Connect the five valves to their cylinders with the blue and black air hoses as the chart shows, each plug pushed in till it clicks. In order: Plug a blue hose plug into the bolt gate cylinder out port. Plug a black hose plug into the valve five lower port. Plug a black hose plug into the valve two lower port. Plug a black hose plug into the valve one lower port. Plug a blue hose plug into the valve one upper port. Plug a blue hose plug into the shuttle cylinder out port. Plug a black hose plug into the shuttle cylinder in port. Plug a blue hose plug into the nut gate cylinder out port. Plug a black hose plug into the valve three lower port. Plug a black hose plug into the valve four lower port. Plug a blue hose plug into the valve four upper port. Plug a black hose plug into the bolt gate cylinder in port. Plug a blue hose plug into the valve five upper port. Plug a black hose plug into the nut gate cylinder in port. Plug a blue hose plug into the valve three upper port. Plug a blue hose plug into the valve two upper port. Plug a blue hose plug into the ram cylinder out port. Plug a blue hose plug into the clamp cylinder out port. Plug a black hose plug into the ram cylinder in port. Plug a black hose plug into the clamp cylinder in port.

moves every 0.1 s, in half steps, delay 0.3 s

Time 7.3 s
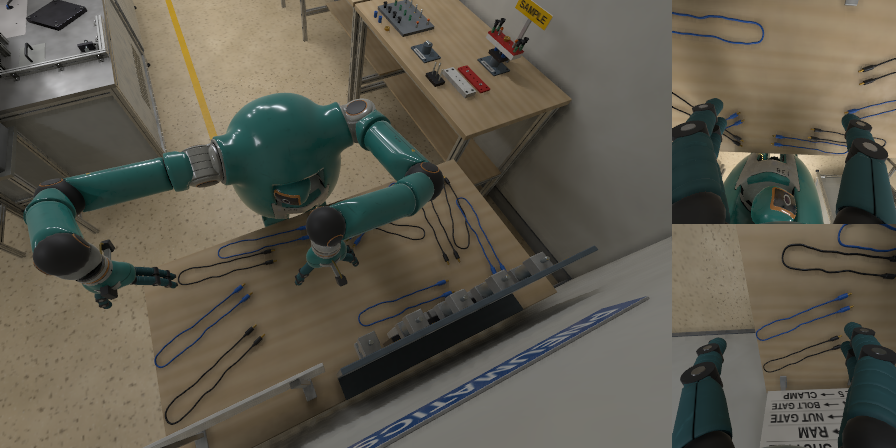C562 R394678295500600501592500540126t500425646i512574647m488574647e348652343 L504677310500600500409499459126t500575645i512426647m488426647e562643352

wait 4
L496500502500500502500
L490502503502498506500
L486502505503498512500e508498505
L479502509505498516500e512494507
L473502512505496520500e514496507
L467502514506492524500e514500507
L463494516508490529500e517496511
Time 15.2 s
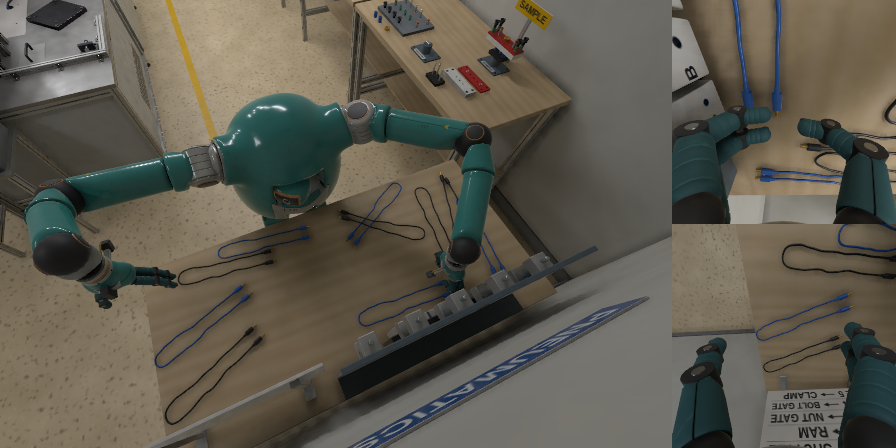C562 R394678296500600501592500540126t500425646i512574647m488574647e348652343 L598728323513599505467500595025t500522629i512480630m488480630e602649391

L496510496t500500499
L496510496
L496510494
L496510494500498500500
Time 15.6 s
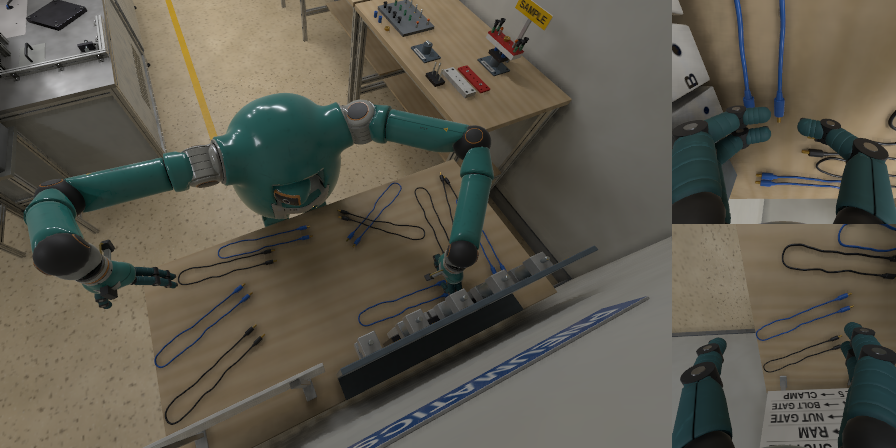C562 R394678295500600501592500540126t500425646i512574647m488574647e348652343 L597730322513599505466500594026t500522630i512479630m488479631e601650390

L498510498
L500510500
L500512500
L500512500
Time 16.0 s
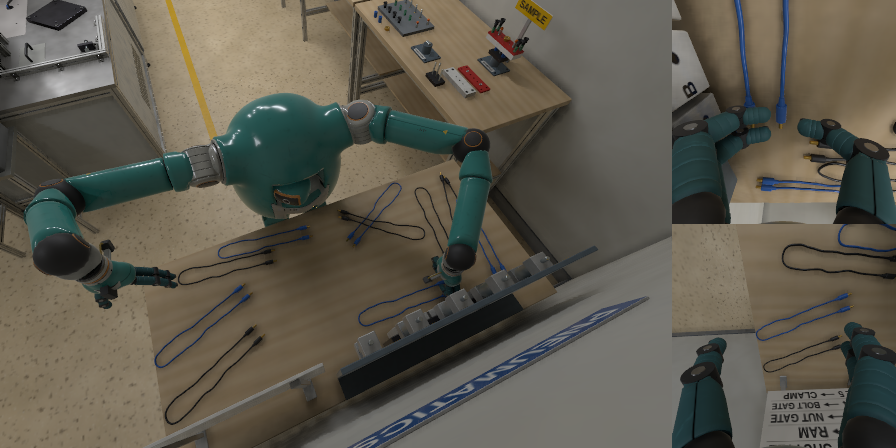C562 R394678295500600501592500540126t500425646i512574647m488574647e348652343 L596733321513599505466500594026t500522629i512479630m488479631e601652388

L500512500
L500510500
L500510500
L500510500
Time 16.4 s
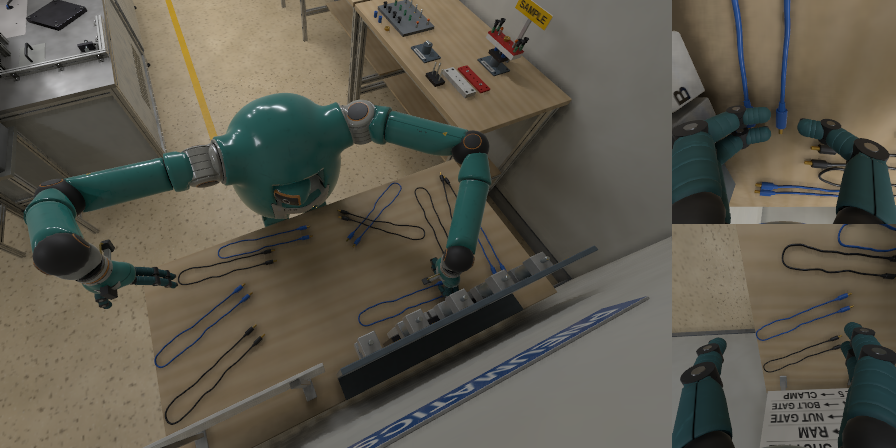C562 R394678295500600501592500540126t500425646i512574647m488574647e348652343 L596735321513599505466500594026t500522629i512479630m488479631e601653388

L500512500
L500512500
L500510500
L500510500
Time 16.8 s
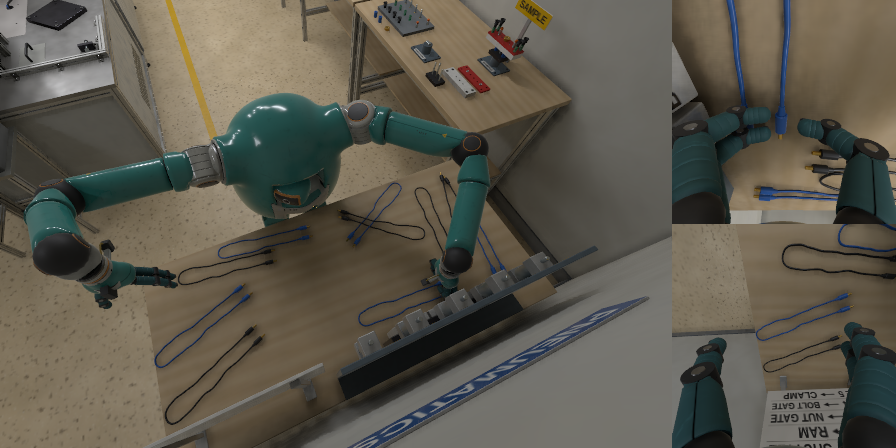C562 R394678295500600501592500540126t500425646i512574647m488574647e348652343 L596737321513599505466500594026t500522629i512479630m488479631e601654388

L500512500
L500512500
L500500502
hold
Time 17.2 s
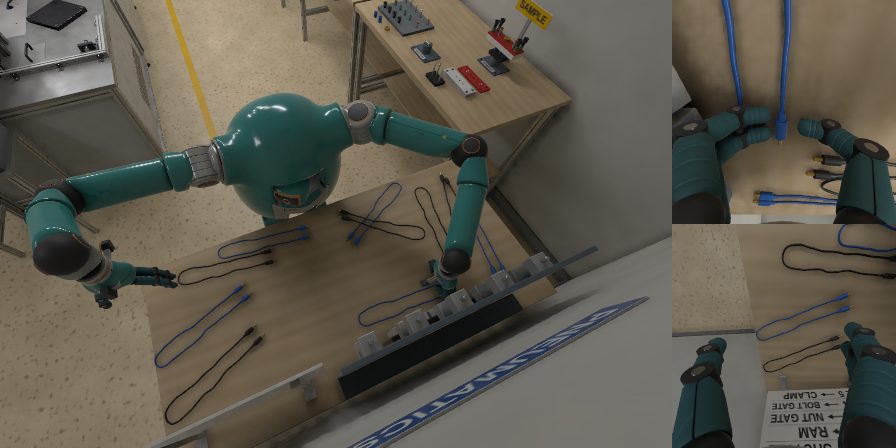C562 R394678295500600501592500540126t500425646i512574647m488574647e348652343 L596739321513599505466500594026t500522629i512479630m488479631e601655387

hold
hold
hold
hold
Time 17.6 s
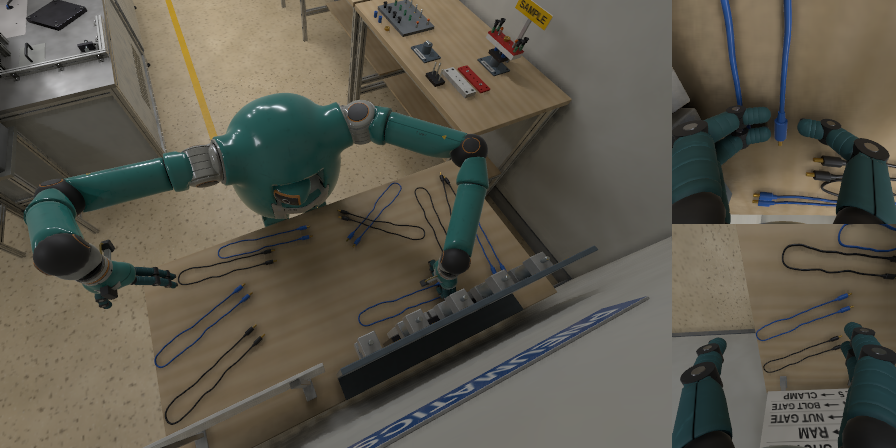C562 R394678295500600501592500540126t500425646i512574647m488574647e348652343 L596739321514599504466500594026t500522629i512479630m488479631e601655387

L500500500
L500500502
L500498502m500499499
L497498508
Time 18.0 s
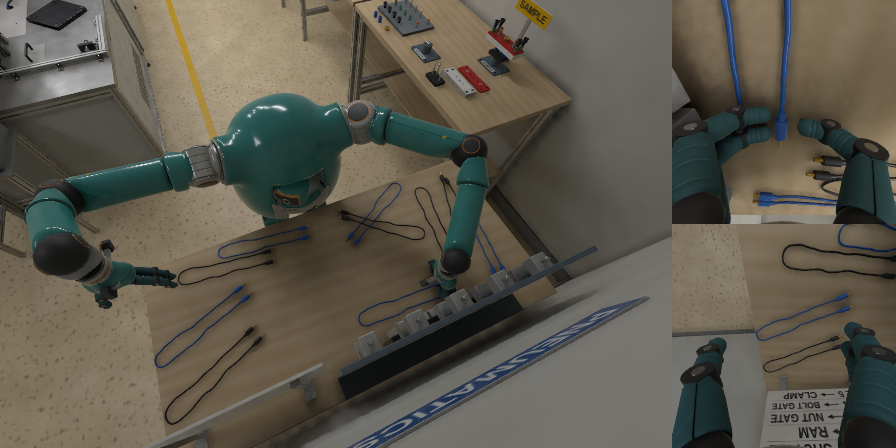C562 R394678296500600501592500540126t500425646i512574647m488574647e348652343 L596739321513599505466500594026t500522629i512479630m488479631e601655387

L493498518
L493498520
Lm500501500
L500504504
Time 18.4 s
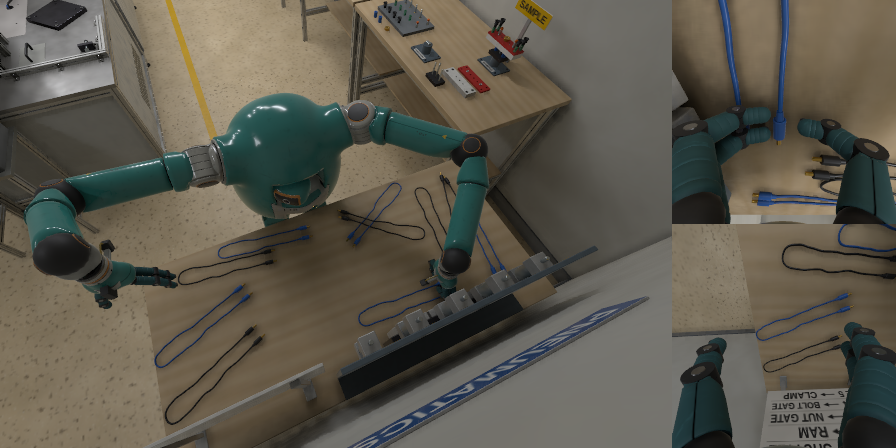C562 R394678295500600501592500540126t500425646i512574647m488574647e348652343 L596739322513599505466500594026t500522629i512479630m488479630e601655388

L500512500
L500514500
hold
Lm500500501
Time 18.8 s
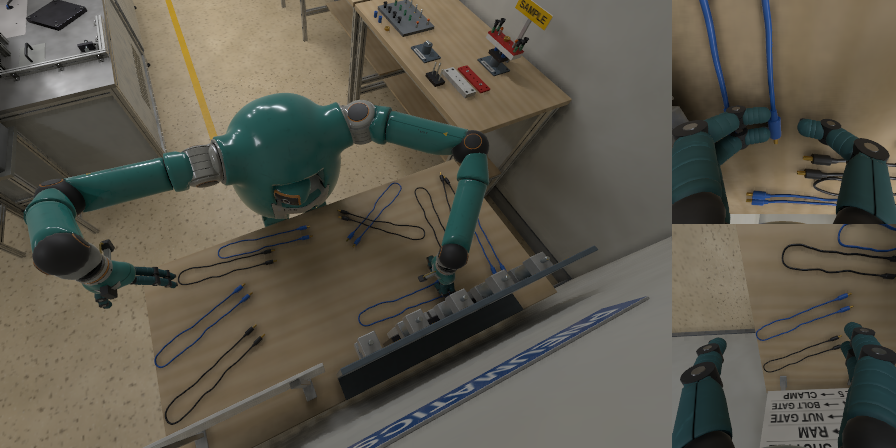C562 R394678296500600501592500540126t500425646i512574647m488574647e348652343 L595739324513599505466500594026t500522629i512479630m488479630e602654390

Lt500496501i500503501m500503501
Lt500495501i500504501m500504501
Lt500495500i500504501m500505500
L500502502t500496500i500504501m500505500
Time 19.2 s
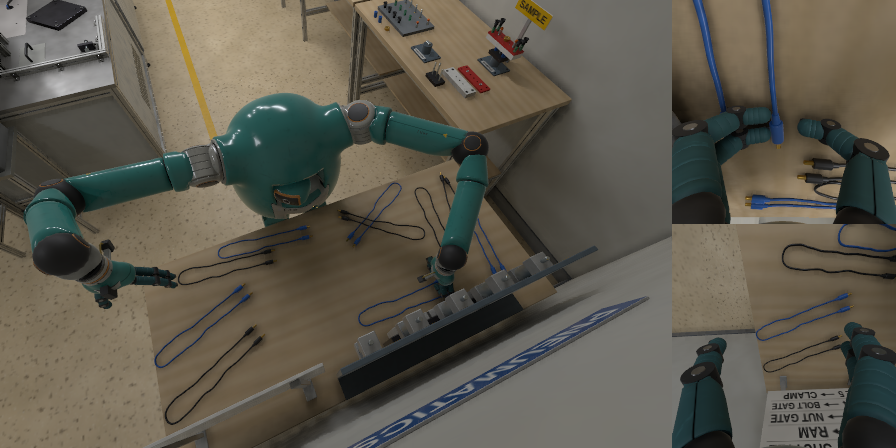C562 R394678296500600501592500540126t500425646i512574647m488574647e348652343 L595740324513599505466500594026t500522629i512479630m488479630e602655390

Li500504501m500505500
Lt500497500i500504501m500505500
Lt500497500i500504501m500505500
Lt500496500i500504501m500505500
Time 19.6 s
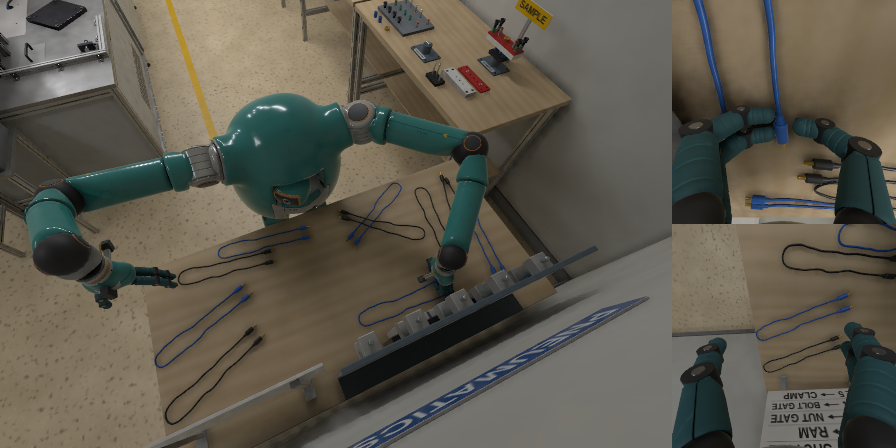C562 R394678295500600501592500540126t500425646i512574647m488574647e348652343 L595740324513599505466500594016t500517630i512484630m488484631e602655390

Lt500501499i500500501m500501499
Lt500495496i500504498m500506497
Lt500489492i500509495m500510494
Lt500485491i500512494m500513493
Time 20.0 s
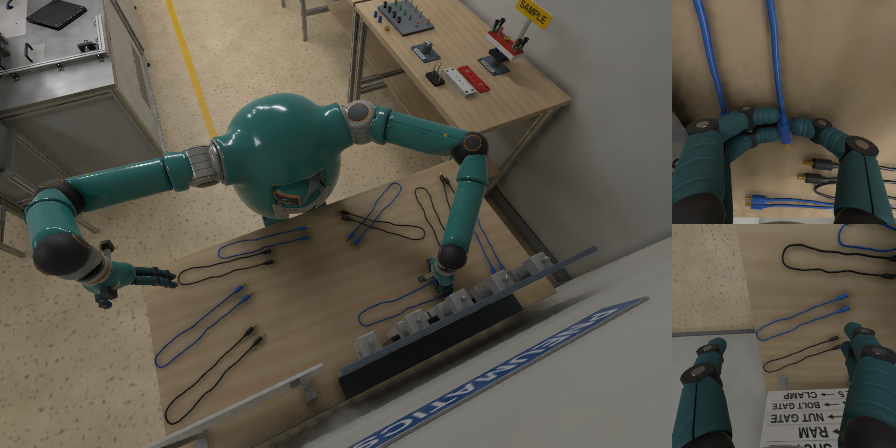C562 R394678295500600501592500540126t500425646i512574647m488574647e348652343 L595740324513599505466500594009t500514631i512488630m488489632e602655390

hold
L500498500
L500484500
L498464498
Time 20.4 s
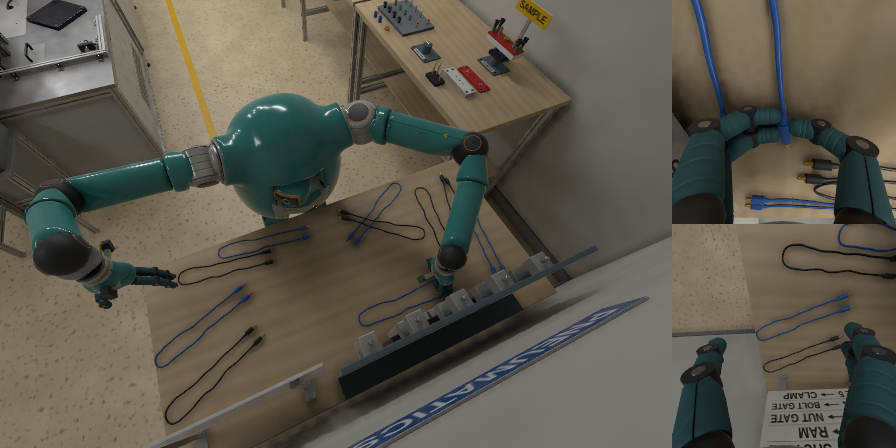C562 R394678295500600501592500540126t500425646i512574647m488574647e348652343 L595741324513599505466500594006t500513629i512489629m488490631e602655390

L492442497
L484430499502506496500
L476426496505518488500e490460497
L468428496505532482500e485456489
